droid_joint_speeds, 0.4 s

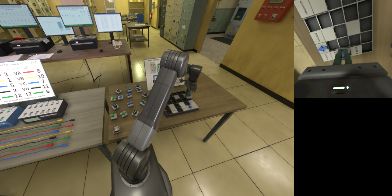R joints 49 57 52 0 71 -129, 440 -543 892, 0 0 -100, 98 -18 0, 9. Torso joints 422. Base. Head -16 43. Camera -89 -26 1469, 70 -20 -69, -28 -96 0

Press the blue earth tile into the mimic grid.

[0.03, 0.13, -0.17, -0.01, 0.05, -0.34, 1.00, 0.000, 0.000, 0.000, 0.000, 0.00, 0.00]
